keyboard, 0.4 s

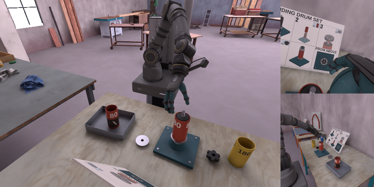R 136 321 415, 25 89 -38, -81 -2 -58, 72, tips 13 -3 105, 18 81 106, 3 81 105. Base. Camera 532, -1 54 84, 100 1 0

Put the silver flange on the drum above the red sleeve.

> a44 f23 w5 i3 q15 j6
